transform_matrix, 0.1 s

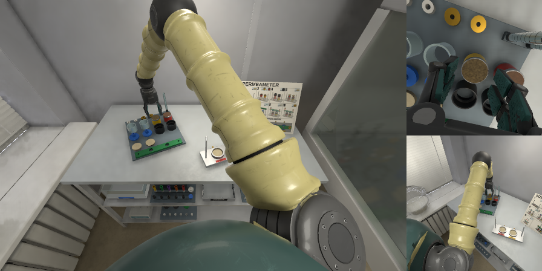R 919 -313 103, 0 1 -100, -22 -98 -1, 61. Head -39 45. Camera 114 -51 706, 55 -44 -71, -63 -78 0
matrix: 0.975 -0.221 0.000 0.919 -0.221 -0.975 0.007 -0.313 -0.001 -0.007 -1.000 0.103; gripper: 0.061
head: -0.677 0.792

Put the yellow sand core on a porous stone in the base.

matrix: 0.975 -0.221 0.002 0.920 -0.221 -0.975 0.006 -0.313 0.000 -0.007 -1.000 0.097
head: -0.675 0.791
